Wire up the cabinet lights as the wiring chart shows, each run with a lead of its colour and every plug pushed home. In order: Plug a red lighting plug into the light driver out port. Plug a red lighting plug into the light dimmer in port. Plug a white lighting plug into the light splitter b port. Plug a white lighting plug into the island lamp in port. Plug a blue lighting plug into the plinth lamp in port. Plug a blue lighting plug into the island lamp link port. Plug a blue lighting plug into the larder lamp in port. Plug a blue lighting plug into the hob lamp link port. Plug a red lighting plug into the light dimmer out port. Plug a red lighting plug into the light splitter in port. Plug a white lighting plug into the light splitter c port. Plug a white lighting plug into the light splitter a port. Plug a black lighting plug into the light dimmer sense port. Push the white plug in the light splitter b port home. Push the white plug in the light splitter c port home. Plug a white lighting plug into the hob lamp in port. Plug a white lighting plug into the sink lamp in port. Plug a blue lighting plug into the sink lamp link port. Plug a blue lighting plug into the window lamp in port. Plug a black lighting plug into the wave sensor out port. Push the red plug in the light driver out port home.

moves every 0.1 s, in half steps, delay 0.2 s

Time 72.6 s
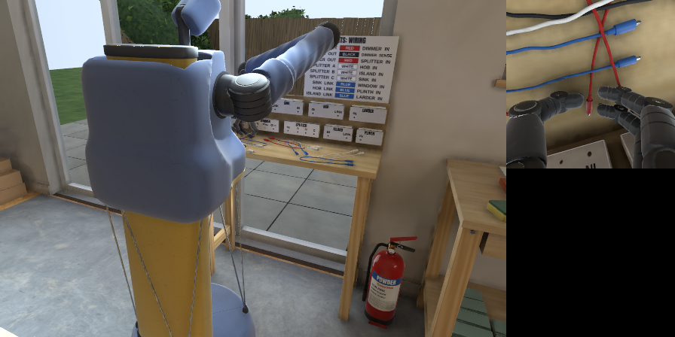C522 R494632698499599515429489569020t500478659i515520661m485521660e579503634

R499506502
R501506503i500501500e497496501
R502506504
R501506503m500500501
R497500498i500500499
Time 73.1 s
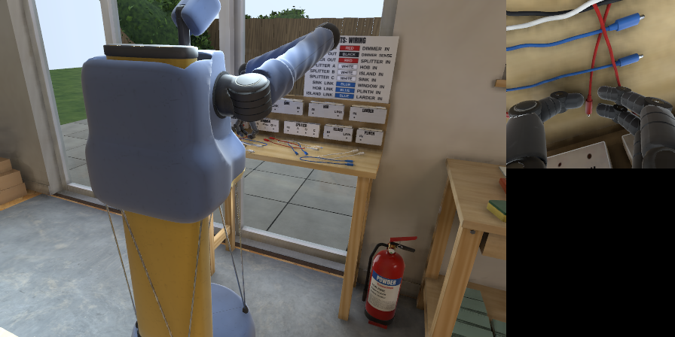C522 R494633699499599515429489569020t500478659i515520660m485520660e578503635

Ri500500499
hold
Rm500501500
Ri500501500
hold
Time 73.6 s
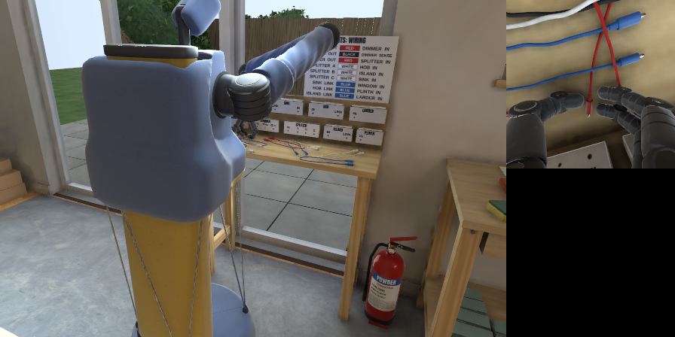C522 R494633699499599515429489569020t500478659i515520659m485520661e578503635

hold
hold
Ri500500501
R498500499
R500498500
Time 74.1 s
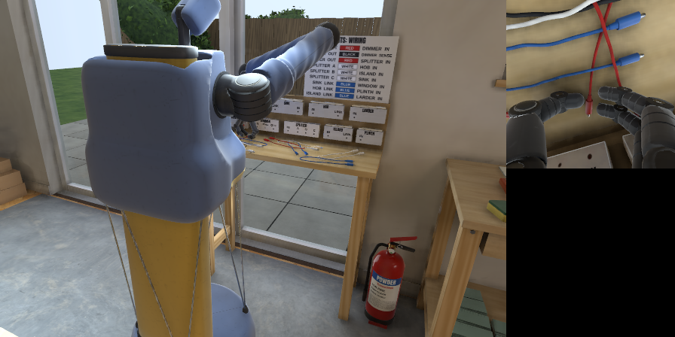C522 R494633699499599515429489569020t500478659i515521660m485521660e578503635

R501498503
R501502503m500500499
hold
R500502500
hold
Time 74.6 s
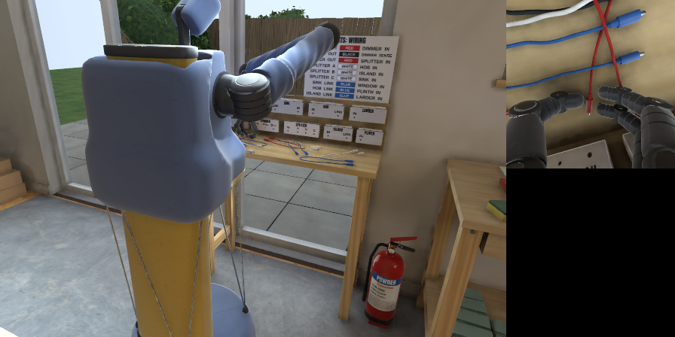C522 R495633699499599515429489569020t500478659i515521660m485521660e579503634

Rm500500501
hold
Rt500501500i500499500
Rt500505500i500495500m500495500
hold
Rt500504500i500495500m500494500
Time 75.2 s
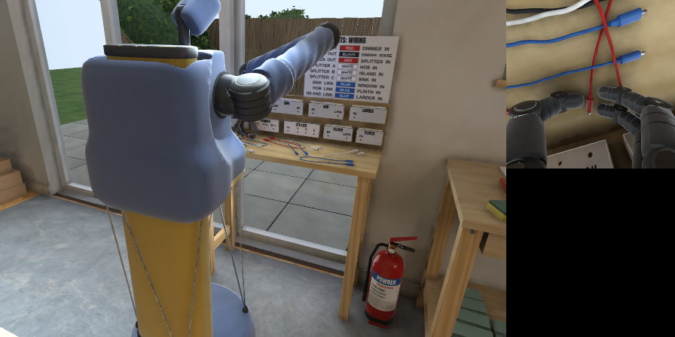C522 R495633699499599515429489569018t500479659i515520660m485520660e579503634

Rt500504500i500495500m500495500
Ri500495500m500495500
Rt500503500i500495500m500495500
Rt500504500i500495500m500495500
Rt500499500i500495500m500500499
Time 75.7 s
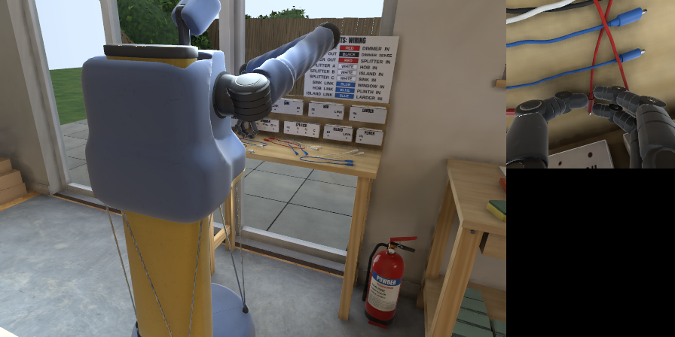C522 R495633699499599515429489569005t500485659i515512660m485512661e579503634

Ri500495500m500500499
R497504501t500501499i500499499m500498499
Rt500505498i500498498m500495499
R498502499t500505498
Rm500496498
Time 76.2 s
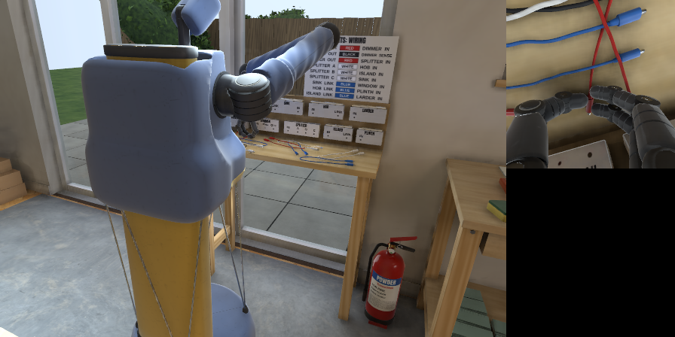C522 R495633699499599515429489569002t500485659i515509660m485512661e579503635

Rt500505498
Rt500505497i500497498m500495497
Rt500506497
hold
hold
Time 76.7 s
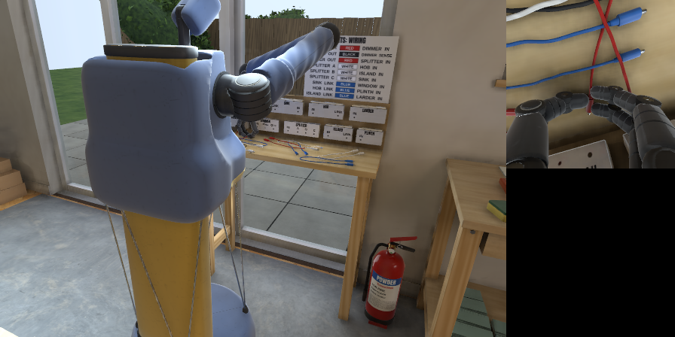C522 R495633699499599515429489569002t500486659i515509660m485512661e579503634

R498496499t500507496i500495497m500493496
R498486499
R498474499t500508495m500492496
R498466499i500494497
R501468498499494497500t500509495
R502474497498488496500i500494496m500491495
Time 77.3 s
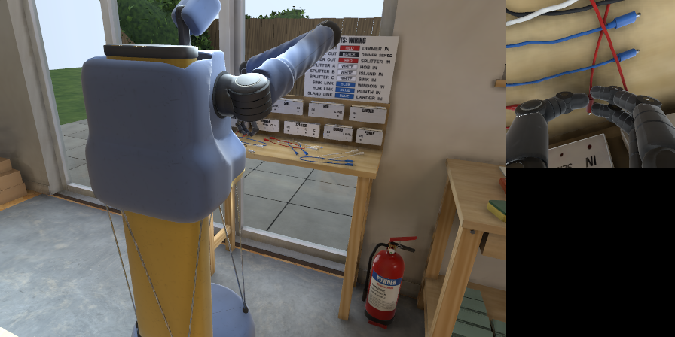C522 R495628699499599515429489569002t500486659i515509660m485512661e579501633

R503480495496482495500
R506480497497476494500t500510494i500493496m500490495e491472492
R510480494498472492500e492470490
R514482492498470492500t500511493i500492495e494472490
R516488493497474494500t500512493m500489494
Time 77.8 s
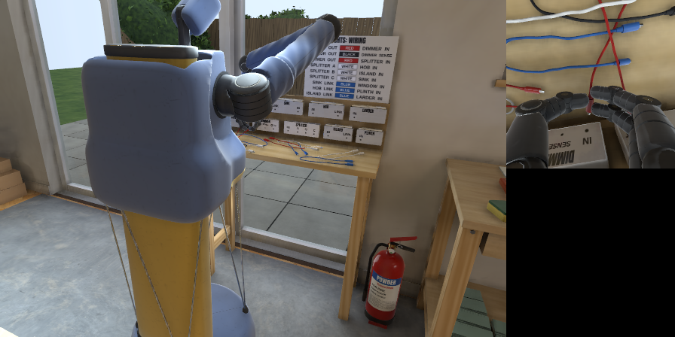C522 R497622698502599513417494555002t500486659i515509660m485512661e578494631

R514496496497478494500
R514506508499482495500i500491495m500488494
R514510520499486495500t500513492i500490494
R511512520499492497500
R507510516t500514491i500489494m500487493
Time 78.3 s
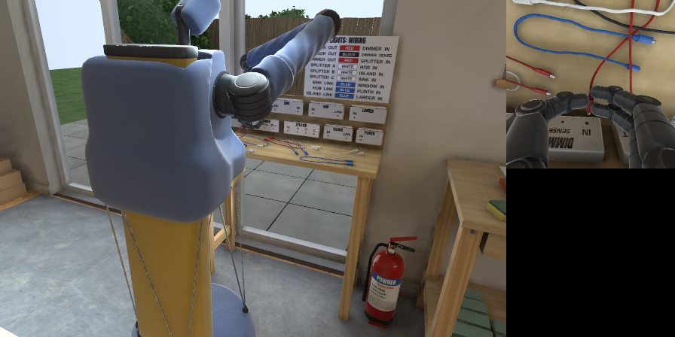C522 R502621700505599512408500538002t500486659i515509660m485512661e577492630

R504506509501498498500
R501504505t500515490i500489493m500486492
R498502503
hold
hold
